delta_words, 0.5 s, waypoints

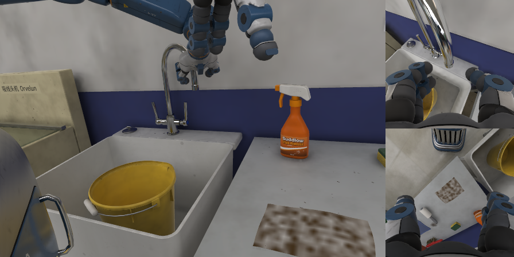R 45 15 350, 0 100 0, -37 0 93, 115, tips 0 -72 116, 15 70 117, -15 70 117. L 1 118 823, -9 62 78, 99 0 12, 52, tips 0 38 116, 15 -37 118, -15 -36 118. Camera 1243, -4 34 94, 99 11 0

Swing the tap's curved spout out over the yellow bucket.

R right 0 L left 6 down 39 away 49 tipaway 0 close 14t500492500i500507499m500507500
